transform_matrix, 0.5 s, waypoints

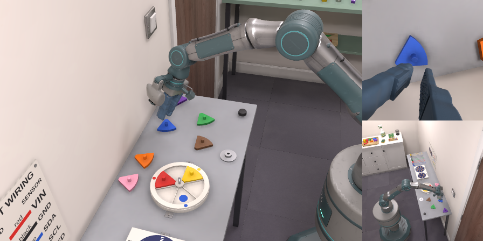R 748 -159 64, 34 13 -93, 48 83 29, 17. Camera 466 822 910, 16 -74 -65, -98 -18 -4
matrix: -0.813 0.475 0.335 0.748 0.540 0.831 0.133 -0.159 -0.215 0.289 -0.933 0.064; gripper: 0.017

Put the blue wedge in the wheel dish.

matrix: -0.813 0.475 0.335 0.749 0.540 0.831 0.133 -0.162 -0.216 0.289 -0.933 0.024
